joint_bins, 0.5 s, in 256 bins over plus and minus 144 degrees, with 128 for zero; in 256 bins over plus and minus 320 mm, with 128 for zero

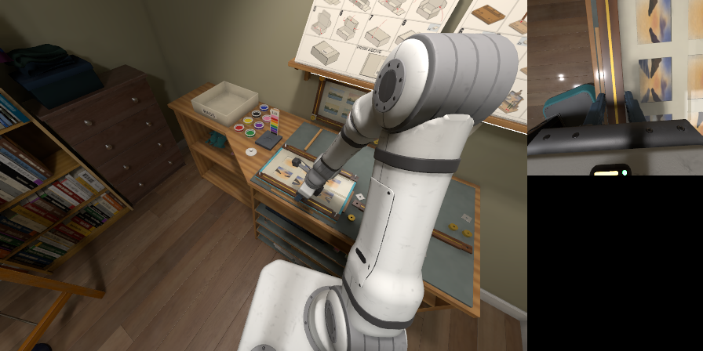R joints -16 25 133 45 18 81, 439 158 871, 8 25 -97, 95 -30 0, 32. Torso joints 501. Base. Camera -5 172 1526, 59 19 -78, 30 -95 0

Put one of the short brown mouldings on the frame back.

129 126 128 124 130 132 82 128 128 128 128
